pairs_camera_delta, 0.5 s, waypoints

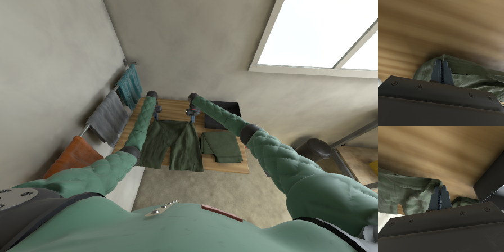R 31 -42 1085, -3 79 61, 91 -23 34, 4. L -288 -66 1105, -2 79 61, 100 7 -7, 4. Base. Head 6 52. Camera 1685, 0 -61 -79

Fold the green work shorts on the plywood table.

R: position x=+2 y=+2 z=+1 rotation rx=-0.1 ry=+0.4 rz=-0.3 grip=-4 | L: position x=+0 y=+1 z=+0 rotation rx=+0.0 ry=-0.2 rz=+0.3 grip=+2 | base forward=+26 left=+0 turn_left=+0.0
